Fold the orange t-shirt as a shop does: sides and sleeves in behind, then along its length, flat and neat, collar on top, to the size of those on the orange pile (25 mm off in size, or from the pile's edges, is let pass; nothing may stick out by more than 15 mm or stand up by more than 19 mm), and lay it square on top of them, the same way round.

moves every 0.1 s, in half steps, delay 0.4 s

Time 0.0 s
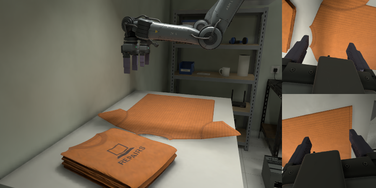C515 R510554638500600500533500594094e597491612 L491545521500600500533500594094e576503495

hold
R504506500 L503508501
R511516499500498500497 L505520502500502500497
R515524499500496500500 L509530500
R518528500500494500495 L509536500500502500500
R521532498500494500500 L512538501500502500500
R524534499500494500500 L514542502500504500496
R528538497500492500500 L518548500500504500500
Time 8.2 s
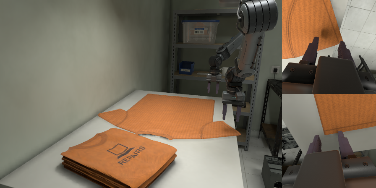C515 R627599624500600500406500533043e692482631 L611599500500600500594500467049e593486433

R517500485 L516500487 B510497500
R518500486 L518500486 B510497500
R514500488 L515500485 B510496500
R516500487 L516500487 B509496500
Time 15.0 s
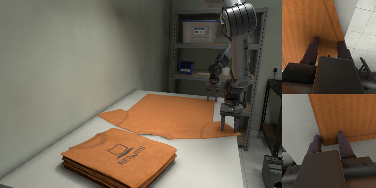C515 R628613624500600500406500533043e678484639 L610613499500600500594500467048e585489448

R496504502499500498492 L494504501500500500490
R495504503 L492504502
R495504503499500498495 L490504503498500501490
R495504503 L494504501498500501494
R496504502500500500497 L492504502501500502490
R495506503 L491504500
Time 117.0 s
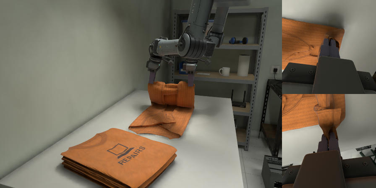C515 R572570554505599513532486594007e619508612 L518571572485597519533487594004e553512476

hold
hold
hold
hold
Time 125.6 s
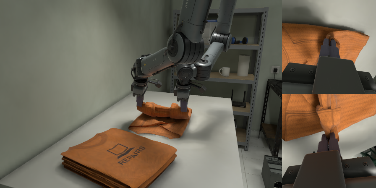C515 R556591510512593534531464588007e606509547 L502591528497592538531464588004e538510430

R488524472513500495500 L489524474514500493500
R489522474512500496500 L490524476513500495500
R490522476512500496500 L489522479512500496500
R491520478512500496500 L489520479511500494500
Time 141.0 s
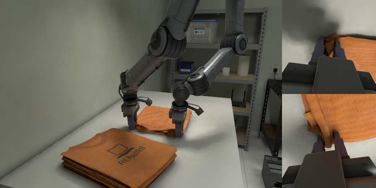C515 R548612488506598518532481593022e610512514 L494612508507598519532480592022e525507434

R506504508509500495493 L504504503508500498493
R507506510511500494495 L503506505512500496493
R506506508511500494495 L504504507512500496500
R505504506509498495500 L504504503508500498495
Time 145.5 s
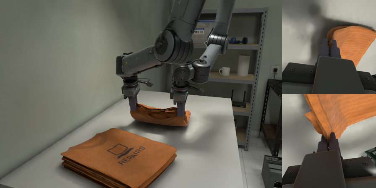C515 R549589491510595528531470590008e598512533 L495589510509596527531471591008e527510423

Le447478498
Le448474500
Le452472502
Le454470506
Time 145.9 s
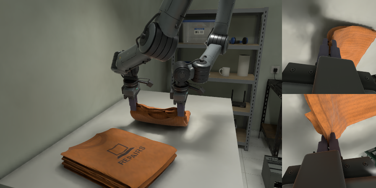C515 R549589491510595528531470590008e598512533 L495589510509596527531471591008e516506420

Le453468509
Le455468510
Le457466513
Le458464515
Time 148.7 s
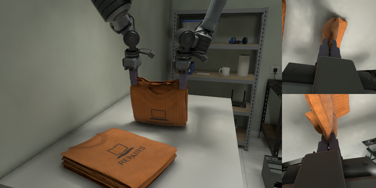C515 R550558492506598517532482593008e586503556 L496558511506598517532482593008e481477428

R498460501e498462501 L498458501e499460503
R498450501e496456502 L500450500e498456501
R500450500e496456502 L500450500e498456501
R500454500e498458501 L500454500e499458503
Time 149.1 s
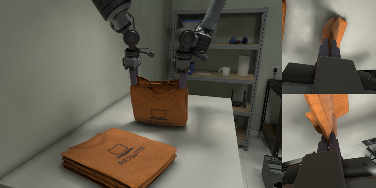C515 R550557492506598517532482593008e585503556 L496557511506598517532482593008e481476428

R502458499e500460500 L500460500e501460502
R500462500e502460499 L500462500e501460502
R500472500e506464495 L499470498e503462501
R500486500e506478495 Le503478501
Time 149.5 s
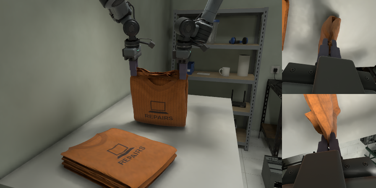C515 R550546493506598517532482593008e584494556 L496546511506598517532482593008e480467428

L500498500
hold
hold
L500498500
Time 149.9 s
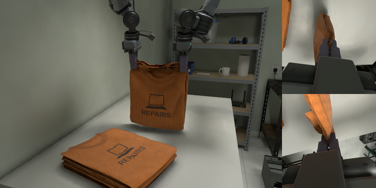C515 R550539493506598517532482593008e585485556 L495539511506598517532482593008e480458428

hold
hold
hold
hold
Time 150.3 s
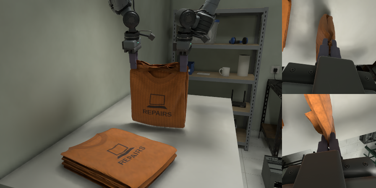C515 R550539493506598517532482593008e585484556 L495539511506598517532482593008e481458428

hold
hold
hold
hold
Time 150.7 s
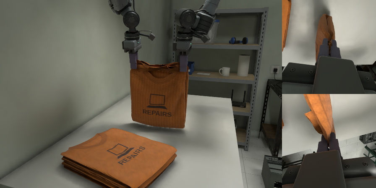C515 R550539493506598517532482593008e585484556 L496539511506598517532482593008e481458428

hold
hold
hold
hold
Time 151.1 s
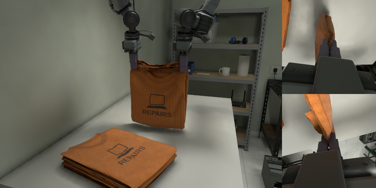C515 R550539493506598517532482593008e585484556 L496539511506598517532482593008e481458428

hold
hold
hold
hold
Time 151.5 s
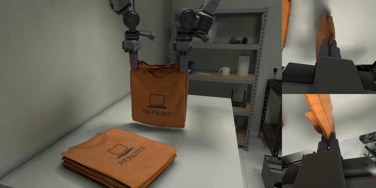C515 R550539493506598517532482593008e585484556 L496539511506598517532482593008e481458428

R501500502502496499500 L498498496502496499500
R503500505504494498500 L499498494504494498500
R504498507505490497500 L499500489505492497500
R506498511509488495500e496496505 L498500488508488498500
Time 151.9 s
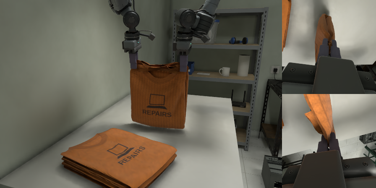C515 R550539493506598517532482593008e585484556 L496539511506598517532482593008e481458428

R506498511510488497500e498496505 L497498486510486497500
R505500513510486497500e504498507 L497498486512486496500
R506498515512484496500e513500507 L499498485512484498500
R506498515512482498500e517502507 L500498482512482498500
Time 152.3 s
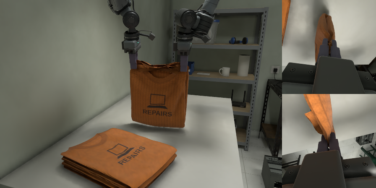C515 R550539494506598521526479594008e584483557 L495539510506598520527479594008e481458425

R506498515512480498500e518500509 L501498479514482497500
R505496518512480498500e516500510 L500496478514480497500
R503496519511480499500e509496513 L501496477513478500500
R504496521511478499500e499492516 L503496476512478501500
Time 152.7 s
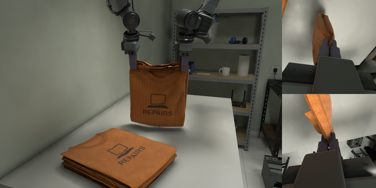C515 R551538497505595529516470594008e585483558 L495538506505596529516470594008e481460415

R504496521509476500500e495488521 L505496475509476500500
R502496521507476501500e494486523 L504496473507476501500
R502494521507476501500 L507494474507476501500
R501494520507474501500 L508494471504474500500e525510458
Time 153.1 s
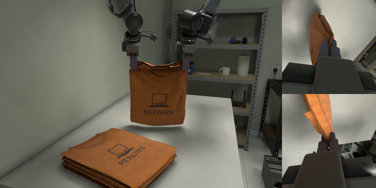C515 R552538501501592538501462592008e588483560 L496538501501592539501461592008e483462402

R498494519504474500500 L509494470504474500500e536518457
R498492519504474500500 L511492469504474500500e541520454
R498490517504474500500 L512492467504474503500e542518456
R495490516503474501500 L512490467504474503500e543516457
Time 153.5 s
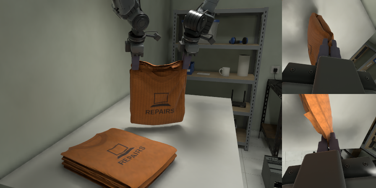C515 R553537506493590543484456589008e587480565 L497537495493590543484456589008e487462391

R495490516503474501500 L515490468503474501500e546514458
R494490514503474501500 L517490467503474501500e545510461
R492488511503476501500 L517490468503474501500e543508462
R493488508501476502500 L518488470503474501500e538504465
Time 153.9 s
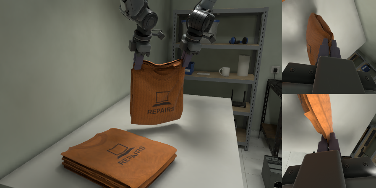C515 R552535509483589543467454582008e585476571 L499535488483589543468454583008e495466382

R493488508501476502500 L517488471501476502500e532500470
R493488508500476500500 L519488472501478502500e521496476
R494488505500478500500 L522488473500478500500e505492484
R495488503500480500500 L522488473500478500500e480484497
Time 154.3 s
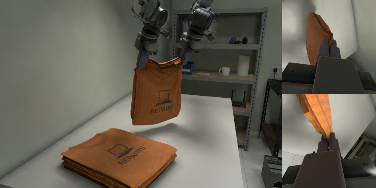C515 R551533512475588541453452574008e584471576 L503533481475588540452452574008e505469373

R496488500499480498500 L520486474499480498500e455478514
R499488498498482496500 L519486472496482497500e434472530
R498488496496484497500 L520486474498482496500e425470546
R499488494496484497500 L524490476498484496500
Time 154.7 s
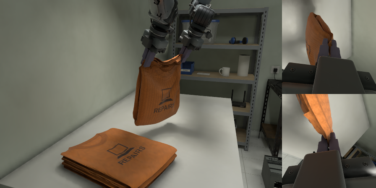C515 R550530514468588536441452565008e583466581 L508530475468588536441452565007e510468367

R499488494498486496500 L525492478495486496500
R500488496498488496500 L518490477495486496500
R502492495498490496500 L521492480497488495500
R502494495498492496500 L515494485498492496500
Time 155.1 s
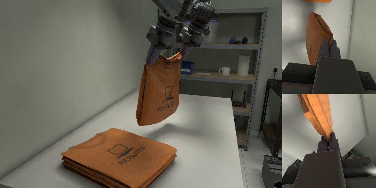C515 R549528513465589529432454557008e585464584 L513527469465589530432454557007e497462373

L509496491
R500498500500498500500 L504500495500498500500
L500500500
hold
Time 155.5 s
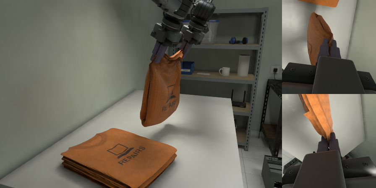C515 R549525512465590525426457551008e588464585 L517525465465590525426457552007e485456383

hold
hold
R500500500
hold
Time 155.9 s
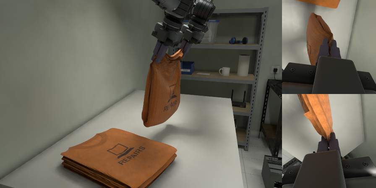C515 R549525512465591524425458550008e589464586 L517525464465591524425458551007e482454385

hold
hold
hold
hold
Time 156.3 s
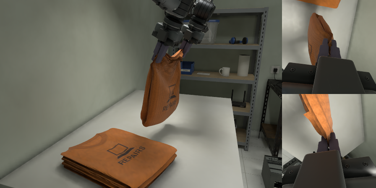C515 R549525512465591524425458551008e589464585 L517525464465591524425458551007e483454385

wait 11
B498505500
B493514500
B488524500
B484533500
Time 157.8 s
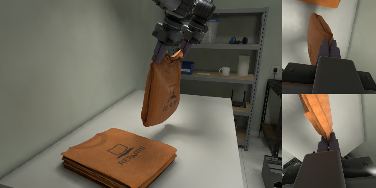C515 R549525512465591524425458551008e589464585 L517525464465591524425458551007e483454385

B481541500
B478547500
B475553500
B473557500
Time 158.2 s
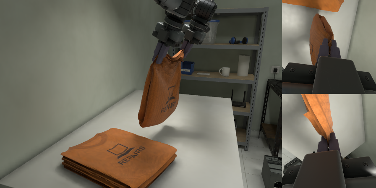C515 R549525504465591524425458551008e589464579 L517525456465591524425458551007e483454379

B472559500
B472559500
B472559500
B473556500
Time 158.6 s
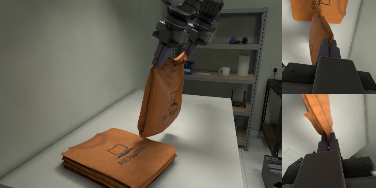C515 R548525480465591524425458551008e588464557 L516525432465591524425458551007e482454357

B475552500
B478546500
B481539500
B485531500
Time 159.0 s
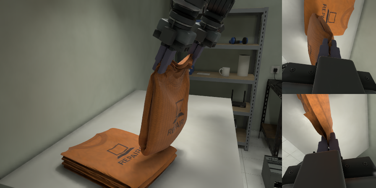C515 R547525450465591524425458551008e587464528 L515525403465591524425458551007e481454328

B490522500
B495512500
hold
hold
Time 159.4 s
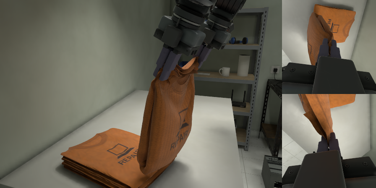C515 R546525429465591524425458551008e586464505 L515525381465591524425458551007e480454304

hold
hold
hold
hold
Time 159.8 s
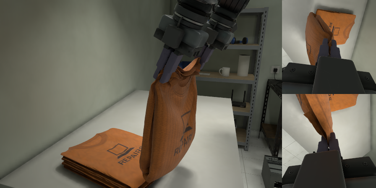C515 R546525424465591524425458551008e586464498 L514525377465591524425458551007e479454298

hold
hold
hold
hold
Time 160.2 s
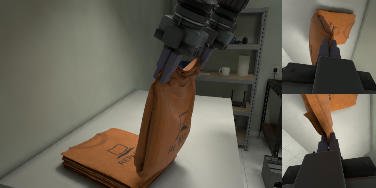C515 R546525424465591524425458551008e586464498 L514525377465591524425458551007e479454298

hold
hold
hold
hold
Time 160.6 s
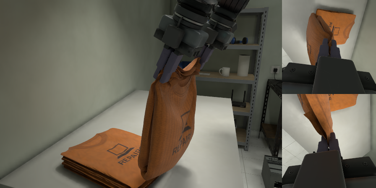C515 R546525424465591524425458551008e586464498 L514525377465591524425458551007e479454298

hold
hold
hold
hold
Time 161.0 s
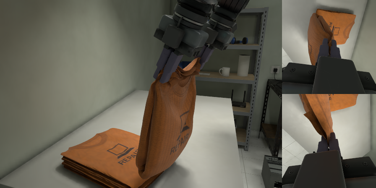C515 R546525424465591524425458551008e586464498 L514525377465591524425458551007e479454298

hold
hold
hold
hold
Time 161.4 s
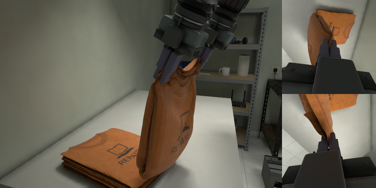C515 R546525424465591524425458551008e586464498 L514525377465591524425458551007e479454298

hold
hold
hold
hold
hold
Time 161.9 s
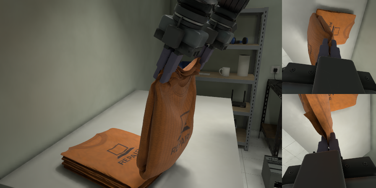C515 R546525424465591524425458551008e586464498 L514525377465591524425458551007e479454298

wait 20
R500504500 L500504500
R500508500 L500506500
R500508500 L500508500500498500500
R500510500 L498510501
R499512503 L498512501
R498512501 L498512501
R498512501 L498512501
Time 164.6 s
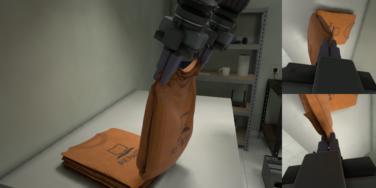C515 R546526424465591524425458551008e586464498 L514526377465591524425458551007e480454298

R500512500 L497512499
R498512501 L496514502
R496514502 L496514502
R497514504 L496512502
